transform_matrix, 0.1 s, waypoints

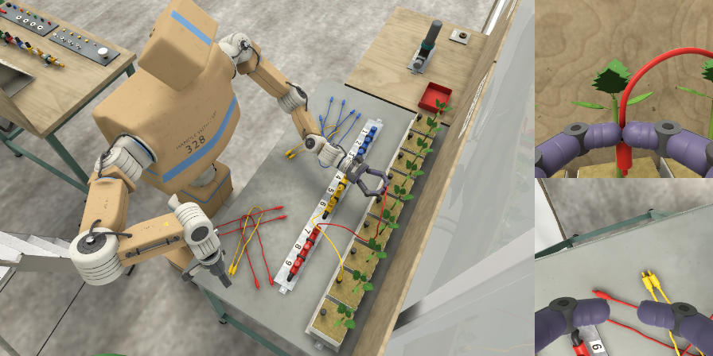R 356 -332 1040, 7 -1 -100, -94 34 -7, 18, tips 0 -18 130, 0 17 130. L 673 198 1019, 99 -17 2, -17 -99 0, 0, tips 0 7 129, 0 -9 130. Base. Camera 637 -525 2083, -27 45 -85, 86 52 0
right matrix: -0.344 -0.936 0.069 0.356 -0.939 0.345 -0.006 -0.332 -0.018 -0.066 -0.998 1.040; gripper: 0.018; thumb: 0.000 -0.018 0.130; index: 0.000 0.017 0.130
left matrix: -0.014 -0.167 0.986 0.673 0.006 -0.986 -0.167 0.198 1.000 0.003 0.015 1.019; gripper: 0.000; thumb: 0.000 0.007 0.129; index: 0.000 -0.009 0.130
base: 0.000 0.000 0.000

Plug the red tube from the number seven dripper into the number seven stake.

right matrix: -0.349 -0.934 0.074 0.356 -0.937 0.349 -0.006 -0.332 -0.020 -0.071 -0.997 1.040; index: 0.000 0.018 0.130
left matrix: -0.011 -0.170 0.985 0.670 0.000 -0.985 -0.170 0.197 1.000 -0.002 0.011 1.002; thumb: 0.000 -0.017 0.107; index: 0.000 0.027 0.093
base: 0.000 -0.001 0.000
